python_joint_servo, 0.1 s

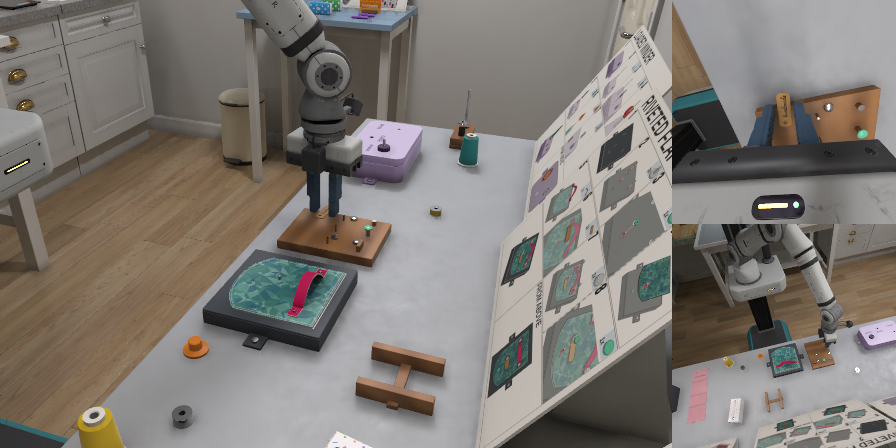R joints -31 55 89 1 36 129, 579 308 27, 1 1 -100, 99 -16 0, 24. Torso joints 612. Camera 845 -495 472, -25 83 -49, 95 30 2
arm.servo_j([-0.532, 0.952, 1.545, 0.015, 0.632, 2.249])
arm.gripper.move(0.024)
torso.move(0.612)

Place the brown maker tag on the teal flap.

arm.gripper.move(0.011)
